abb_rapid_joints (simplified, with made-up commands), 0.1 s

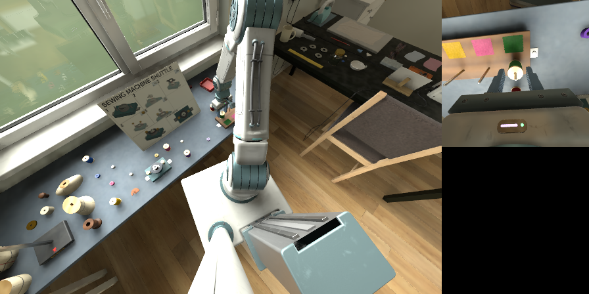R joints 26 40 13 119 -21 22 -13, 480 -115 60, 1 0 -100, -30 96 0, 44. Torso joints 535. Base. Camera -20 124 764, 39 -18 -91, -42 -91 0
MoveAbsJ [25.7,40.0,12.5,119.3,-21.5,22.3,-13.4], v10, fine, tool0;
g_MoveTo 43.9;
Set_torso [535.2];
Set_base [0.0,0.0,0.0];

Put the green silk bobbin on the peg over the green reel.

MoveAbsJ [28.7,38.9,15.2,115.2,-19.5,26.7,-15.7], v200, fine, tool0;
Set_base [0.1,0.0,0.0];
